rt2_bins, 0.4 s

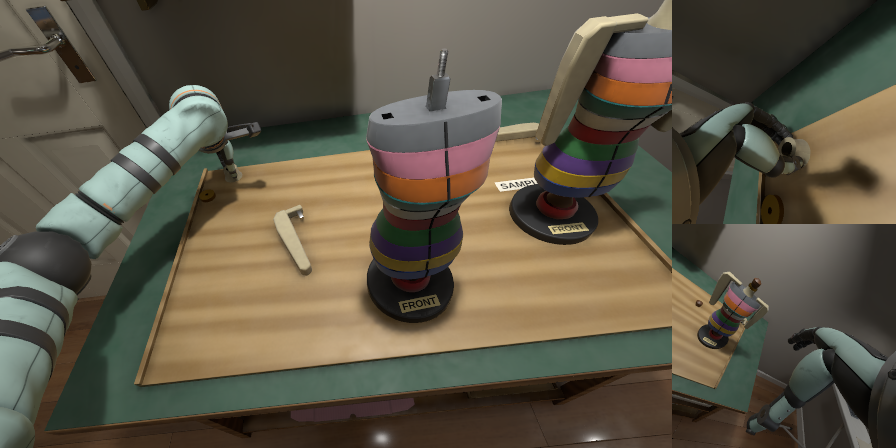R 422 -372 407, 17 2 -98, 98 8 17, 81, tips 13 -20 98, 18 98 99, 3 99 100. L 679 450 31, 0 0 -100, -72 -69 0, 24, tips 13 -19 104, 17 -55 105, 3 -56 105. Base. Head 18 31. Camera 245 28 442, 60 27 -75, 29 -95 -10

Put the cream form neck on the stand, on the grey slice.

0 128 128 128 128 128 128 0 128 128 128 128 128 128 128 128 128 128 126 147 128 128 126 225 128 128 128 128 128 128 128 128 128 128 128 128 128 128
